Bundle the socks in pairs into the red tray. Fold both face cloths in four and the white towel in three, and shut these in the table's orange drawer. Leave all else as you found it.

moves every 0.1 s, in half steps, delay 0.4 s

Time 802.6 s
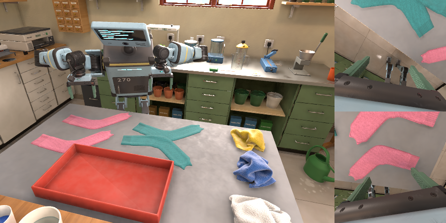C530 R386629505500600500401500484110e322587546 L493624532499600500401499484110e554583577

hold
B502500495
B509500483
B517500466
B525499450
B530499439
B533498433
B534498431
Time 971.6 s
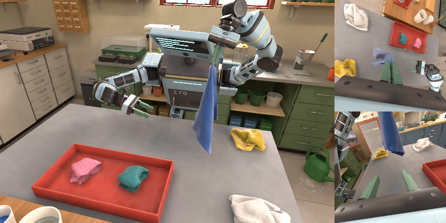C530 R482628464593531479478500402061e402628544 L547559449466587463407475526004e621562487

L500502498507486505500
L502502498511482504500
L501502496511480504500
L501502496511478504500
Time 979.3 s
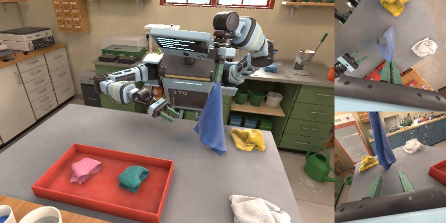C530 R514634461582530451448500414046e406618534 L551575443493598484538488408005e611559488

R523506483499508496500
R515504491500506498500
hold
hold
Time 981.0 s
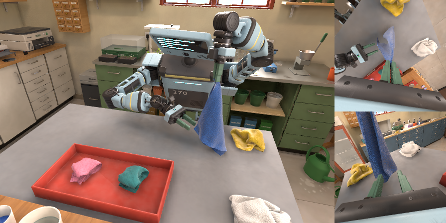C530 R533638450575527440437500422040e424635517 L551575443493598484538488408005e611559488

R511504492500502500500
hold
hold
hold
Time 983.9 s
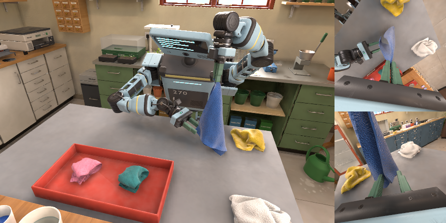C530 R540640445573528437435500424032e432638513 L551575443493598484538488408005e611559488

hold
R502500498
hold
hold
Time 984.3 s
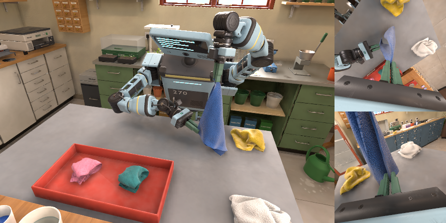C530 R541640444573528437435500424007e432638512 L551575443493598484538488408005e611559488

hold
hold
hold
hold
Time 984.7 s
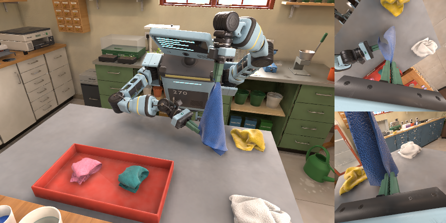C530 R541640444573528437435500424003e433638512 L551575443493598484538488408005e611559488

hold
hold
hold
hold
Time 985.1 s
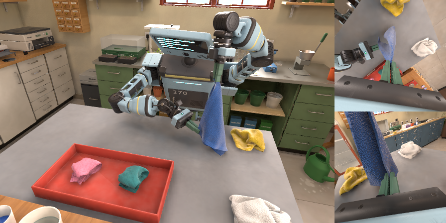C530 R541640444573528437435500424003e433638512 L551575443493598484538488408005e611559488

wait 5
R498498500
R487494505503498504500 L496500503500508500500
R475490507505494507500 L491500504500518500500
R465488511506492509500 L488500502500522500500
R462488513506490511500 L488502502498524500500
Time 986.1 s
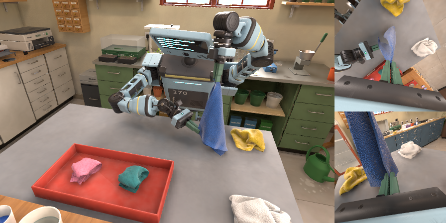C530 R541640444573528437435500424003e433638512 L551575443493598484538488408005e611559488

R460486514508490511500e462428515 L488502502498526500500
R460486512508490511500 L488502502500528500500
R458484512508490511500 L486502503500528500500
R454486513508490511500 L485502505498530500500
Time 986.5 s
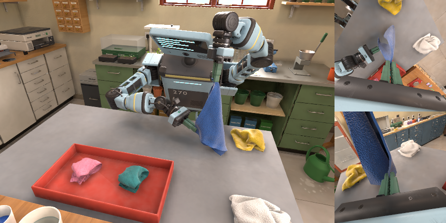C530 R536639445574532441437500422003e428631513 L549575444492598485528487405005e610559487

R454484515508488511500 L485500505498530500500
R454482515508488511500 L486500503498530500500
R456480515506490511500 L486502503498528502500
R454480513507490513500e481482520 L486504503498528502500
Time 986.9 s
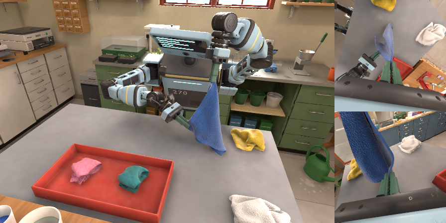C530 R527635448575541448443500418003e421618517 L547575444489598486509487401005e610561486

R454480513507490513500e483480519 L485502505498528500500e496502501
R454478513507492513500e487482517 L483502505498528500500
R452476513505492513500e485482519 L483502505496526503500
R449478512505492515500 L482508503496526503500
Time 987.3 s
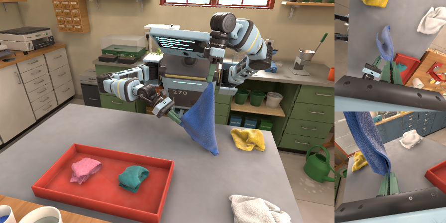C530 R517631451575549456449500414003e415612522 L544575445485598487488485402005e609562485

R449474512507492517500 L482508503498526502500
R448472514507492517500 L480508504498528502500
R446472515507492517500 L479508506498528502500
R445472513507492517500 L479510506496526503500
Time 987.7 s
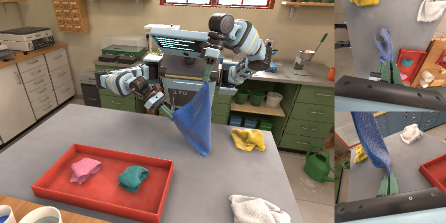C530 R507627453572558463455499411003e412608526 L540576446481598488468483407004e608563484

R447472512508492519500e498470511 L479512506496526503500
R447472512506494519500 L481510506496526503500
R447472512506494519500 L479510506497526505500
R449474512506494519500 L479512506497526505500
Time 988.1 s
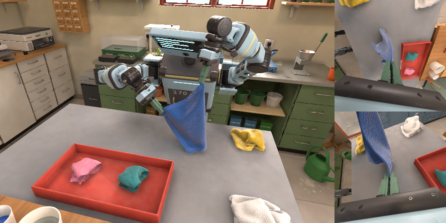C530 R495621456567568470460499408003e410604529 L536578447477597491451480415004e606565483

R451472511506494519500 L479512506496528503500
R453474511506494519500 L479510506496528503500
R455474511504494520500 L479510506494526503500
R459476510503496518500e505472505 L479510506494526503500
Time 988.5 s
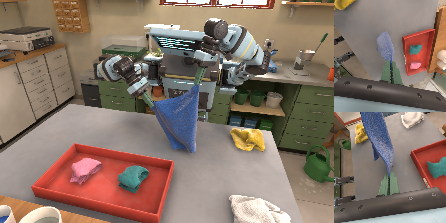C530 R482614459557579478466498406003e410597531 L531580448473596493435476428004e605568480

R461478510503498516500e505472505 L479510506494526503500
R461478510501498516500 L479510506494526501500
R463478509501496518500 L477510507494528501500
R463478509501498518500 L477510507493530503500
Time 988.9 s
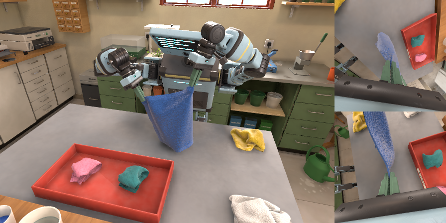C530 R474609461548586482470497405003e411593531 L527582449470595495424473441004e604569479

R465480509501498518500 L477512507493530503500
R465480509501498518500 L477512507492528502500
R467480506501498518500 L477510507492528502500
R467480506501498518500 L476510505493528503500
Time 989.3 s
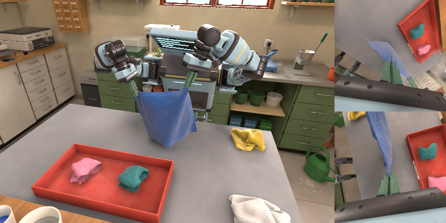C530 R464603464536592485472495404003e412587532 L522585451468595498413469462004e601572478

R471480508501498516500 L478512504493528503500
R471482508501498516500 L479512506493526503500e491504498
R473482507501500514500 L479508506493524503500
R475484507501500514500 L481508506492524502500
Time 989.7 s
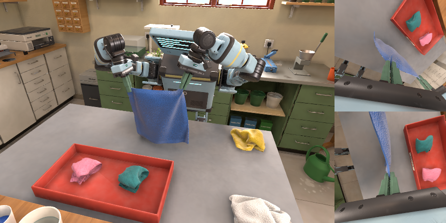C530 R457599465524596486474492404003e413583533 L517587452466594499408466483004e598574476

R477484507501498514500e505482507 L483508505494522501500
R480488504500498512500 L487508505494518503500
R488492502 L492504502
hold
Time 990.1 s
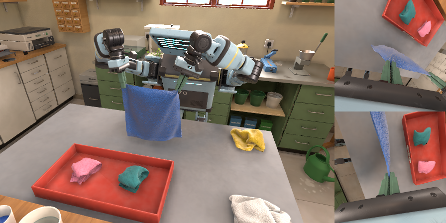C530 R451595467513598487476491403003e414580533 L512589453463593501407463502004e595575476

hold
hold
hold
hold
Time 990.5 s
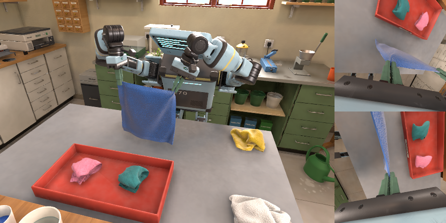C530 R447593468506599488478489403003e415578534 L510591454462593501408462513004e594577475

hold
L500500500500502500500
hold
hold
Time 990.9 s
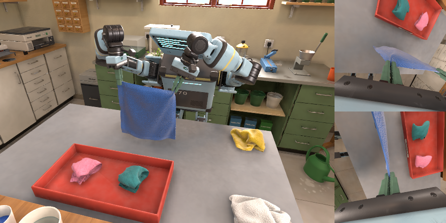C530 R447593468506599488478489403003e415578534 L510591454462593501408462513004e594577475

hold
hold
hold
hold
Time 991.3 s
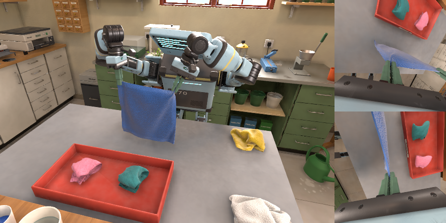C530 R447593468506599488478489403003e415578534 L510591454462593502408462513004e594577475

hold
hold
hold
hold
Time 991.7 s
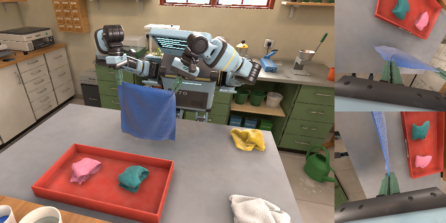C530 R447593468506599488478489403003e415578534 L510591454462593502408462513004e594577475

hold
hold
hold
hold
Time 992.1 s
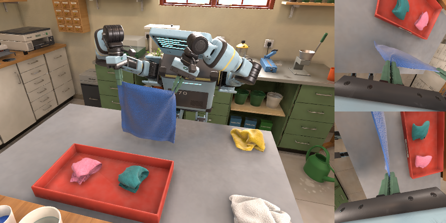C530 R447593468506599488478489403003e415578534 L510591454462593502408462513004e594577475

hold
hold
hold
hold
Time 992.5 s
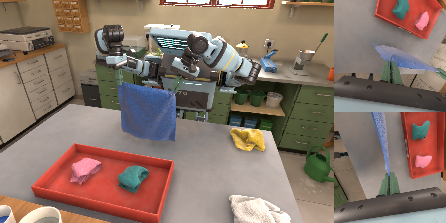C530 R447593468506599488478489403003e415578534 L510591454462593502408462513004e594577475

hold
hold
hold
hold
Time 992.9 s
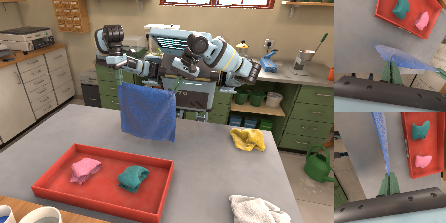C530 R447593468506599488478489403003e415578534 L510591454462593502408462513004e594577475

hold
R496510501 L502510500502502498500
R494520501502500502500 L506520499501504496500
R492526502505500503500 L506526499501506494500
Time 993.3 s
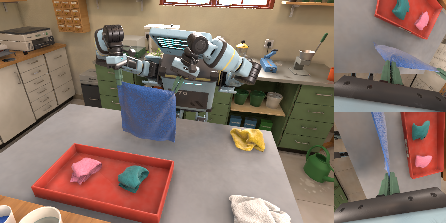C530 R447593468506599488478489403003e415578534 L510591454462593502408462513004e594577475

R492528502505500503500 L506528499501506494500
R495530505505500503500 L505532503501504496500
R498534511504500501500 L506534509501504496500
R502536520504500501500 L510536519501504496500
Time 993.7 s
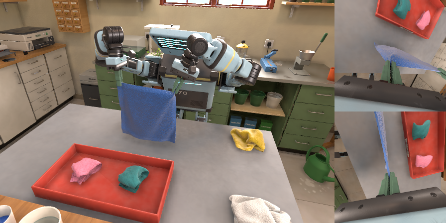C530 R447596468506599489478490403003e414580534 L510593454464593503408464515004e594578475

R504538530504500501500 L511540526501504496500
R505540538504500501500e478514525 L513540534
R504542542504500501500 L512542540500504498500
R505542546504500501500 L513542544
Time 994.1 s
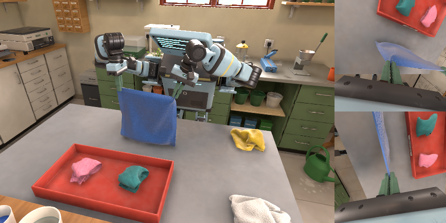C530 R446602469504600492478493403003e413582534 L511599455467594505407466517004e595581474

R507544548504500501500 L513544544501502496500
R507542546505500503500 L514544542501502496500e522510498
R506542544 L514544542
R506542542 L514540540
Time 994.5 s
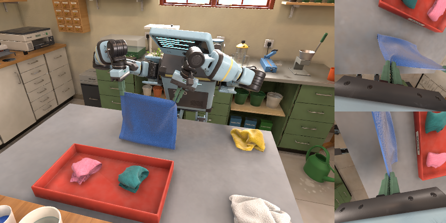C530 R448610476504600494478495403003e408586539 L513608462468595506408467520004e600585472

R506542540502500502500 L512540539
R504544540e487512527 L512542539
R506544540502500502500 L513544538
R506542542502500502500 L513546538
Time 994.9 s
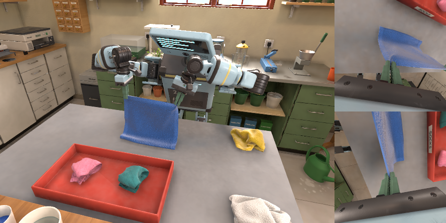C530 R450619486503600497478497402003e404591544 L515617471469595507407469521004e605588471

R506544542 L513546538
R506544540502500502500 L512544540
R506544540 L512544540
R504544540503500504500 L512544539
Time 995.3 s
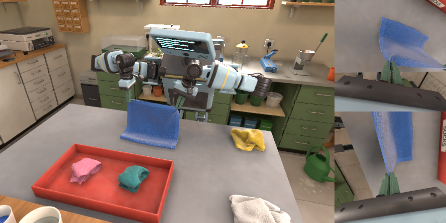C530 R452628494502600497478498402003e401594550 L516626479469595507407469521004e608592470

R505542538 L513542536e508508498
R505538536 L513538534
R504536534 L512536532
R502534530 L510534529
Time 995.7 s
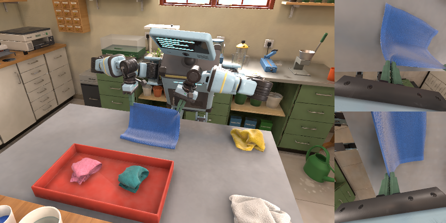C530 R454638502502600499478499402003e398598555 L518635488469595506407469521004e610596469

R501528526 L509528525
R501516516 L507516515
L505506505
hold
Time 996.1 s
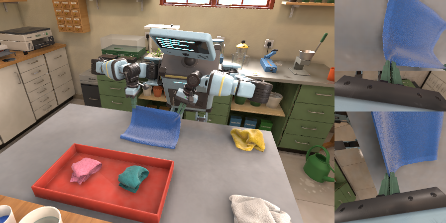C530 R455646510501600499478499402003e396602559 L520644495469595507407468521005e610598469

hold
hold
hold
hold
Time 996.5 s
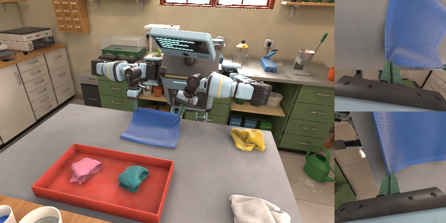C530 R456650513501600499478499402003e396604561 L521648499469595507407469521005e610600469

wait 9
R498500511506500501500 L506500509504502497500
R502500522514500499500 L508500521509502496500
R504500530518500499500e502492498 L510500529513502495500
R504498532518500499500 L510500533515502495500
R507498535520500496500 L511500535515504495500
R507500537520500496500 L511502535515504495500
R507500537520500498500 L509500537515502495500
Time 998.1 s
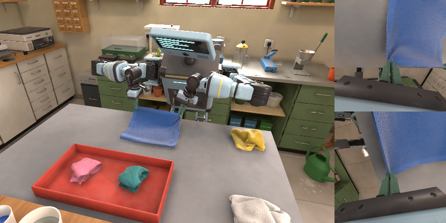C530 R457650516502600505479506403003e396604561 L521648502470595511407468520004e610600469

R507500535522500498500 L509500537515502495500
R507500535520500496500 L511500535515502495500e500508498
R506500533518500497500 L510500533515504495500e500508498
R504498530518500497500 L508500531514502497500e498506500
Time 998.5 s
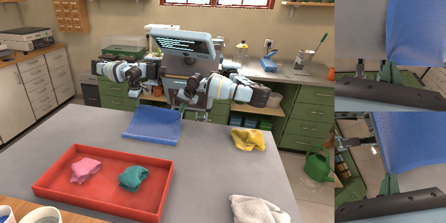C530 R459650524505598518479519404003e396603561 L523648509473594522407468519004e609603468

R505498524516500497500 L505500526512502498500
R503500514 L505500513
L503500506
R498500502
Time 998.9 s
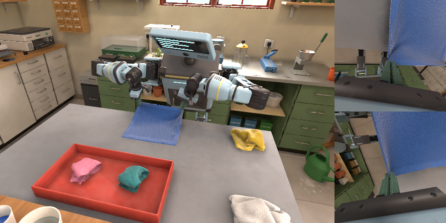C530 R461650531507595531479532408003e396604561 L525648516475591533407469517004e609605468

hold
hold
hold
R495488487498500502500 L497488486498500498500
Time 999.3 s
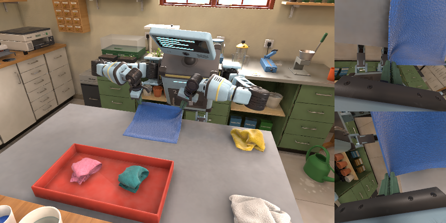C530 R461650533509593536480537409003e396604561 L525648519476590537407468516004e609606468

R490476471496500503500 L494476471493500497500
R488468461494500501500 L492470461491500498500
R488468460492500502500 L490468459491500498500
R488470458 L490472457493498497500
R489476455496500503500 L491476455
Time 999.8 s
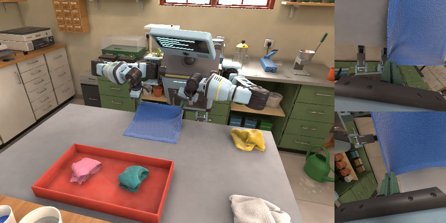C530 R461648531508593535479536409003e396603560 L525646517476590535406469516004e608605468

R489482453 L491482453498500498500
R487486454 L491488451
R487490454e510490476 L491492451500500498500
R487490452502500500500e511488473 L491492451504500497500e498500498
